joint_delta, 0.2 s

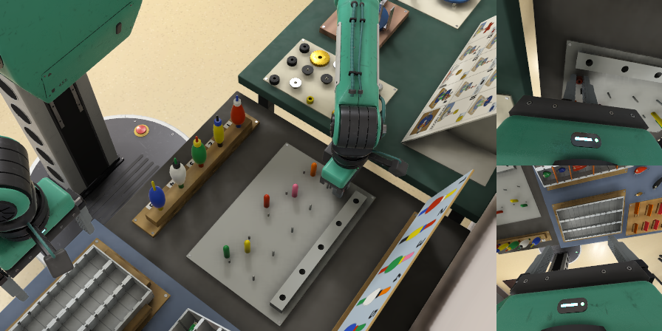R joints 113 69 -89 119 -71 106 -127, 452 -344 1063, 0 0 -100, 0 -100 0, 110. L joints 82 30 -96 87 84 -80 57, 638 141 772, -1 0 -100, 0 -100 0, 13. Torso joints 542. Base. Camera 858 -423 1797, -33 41 -85, 79 61 -2

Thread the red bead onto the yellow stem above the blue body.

L512502509512508484507487 B500500500
